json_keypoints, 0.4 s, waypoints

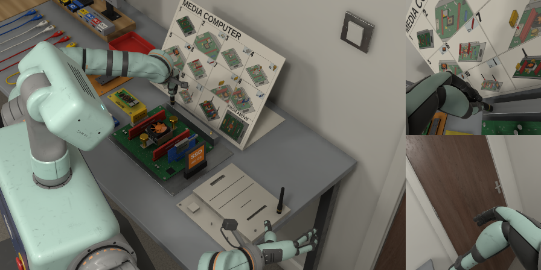R 439 -177 257, 72 60 -34, 67 -73 11, 81, tips 13 -10 103, 18 89 104, 3 90 105. L 496 496 84, 0 0 -100, -67 -75 0, 0, tips 14 -33 104, 19 -46 106, 3 -45 105. Base. Camera -85 -733 1306, 34 61 -72, 88 -48 1
{"right": {"points": [352.8, -248.8, 298.5, 405.6, -139.6, 251.5, 472.9, -213.6, 263.0], "thumb": [12.6, -10.3, 103.3], "index": [17.8, 89.0, 104.3], "middle": [3.4, 89.6, 105.3]}, "left": {"points": [496.2, 496.2, 203.9, 489.1, 488.8, 83.9, 502.4, 503.7, 83.8], "thumb": [13.8, -33.1, 104.2], "index": [18.5, -46.2, 105.8], "middle": [3.0, -45.2, 105.1]}, "base": [0.0, 0.0, 0.000]}

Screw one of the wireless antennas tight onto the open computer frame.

{"right": {"points": [352.7, -248.7, 298.5, 405.7, -139.5, 251.5, 472.9, -213.5, 263.0]}, "left": {"points": [494.6, 497.5, 202.7, 483.1, 497.2, 82.8, 503.1, 497.6, 82.6], "thumb": [13.9, -43.8, 100.3], "index": [17.2, -36.8, 102.2], "middle": [3.6, -40.8, 103.0]}}
